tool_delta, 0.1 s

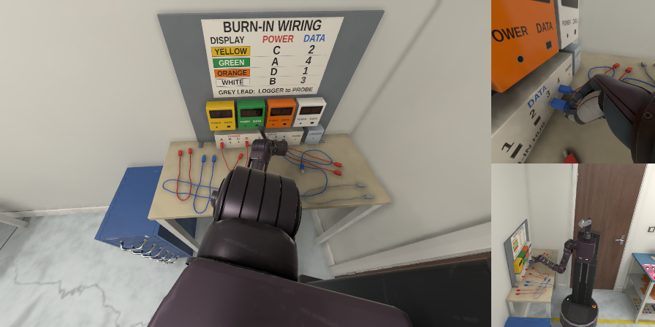R 147 562 539, -5 77 64, 100 0 7, 1, tips 13 29 104, 13 49 106, 6 37 63, -8 34 55, -18 33 50. Base. Head -78 52. Camera 605, 0 79 61, 100 0 0

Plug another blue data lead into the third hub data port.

R500500501500500500499t500501500i500500500m499500500r500500499l500500499 B500500500
